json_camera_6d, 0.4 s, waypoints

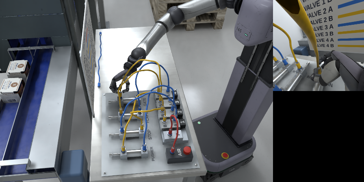R -71 12 1109, 9 98 -20, -99 8 -6, 7, tips 14 25 91, 15 54 92, 6 36 62, -8 34 55. Base. Camera 893, -1 -69 -73
{"arm": {"position": [-0.071, 0.012, 1.109], "rotation": [0.045, -0.203, -0.978, -0.995, 0.079, -0.062], "gripper": 0.007, "thumb": [0.014, 0.025, 0.091], "index": [0.015, 0.054, 0.092], "middle": [0.006, 0.036, 0.062], "ring": [-0.008, 0.034, 0.055]}, "base": [0.000, 0.000, 0.000]}

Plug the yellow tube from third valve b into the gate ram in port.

{"arm": {"position": [-0.071, 0.009, 1.111], "rotation": [0.047, -0.196, -0.979, -0.995, 0.078, -0.063], "gripper": 0.000, "thumb": [0.014, 0.028, 0.091], "index": [0.015, 0.043, 0.092], "middle": [0.005, 0.037, 0.061], "ring": [-0.008, 0.034, 0.055]}, "base": [0.000, 0.000, 0.000]}
